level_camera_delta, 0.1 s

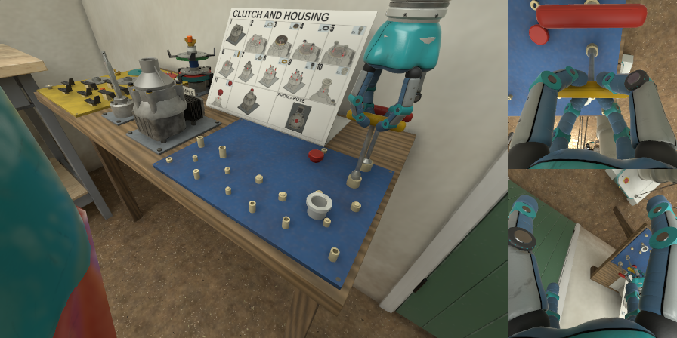R 394 -215 -61, 0 100 0, -68 0 73, 126, tips 0 -73 123, 72 0 123, 0 72 123, -72 0 123. L 187 146 315, 0 100 1, 99 0 11, 18, tips 0 15 122, 16 0 122, 0 -16 122, -16 0 122. Base. Head 47 37. Camera 1087, 0 61 79, 100 0 0

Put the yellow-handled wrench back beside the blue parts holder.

R500500500 L500503500500500500485t498483489i483506491m492520488r524505485 B500500500 E500500
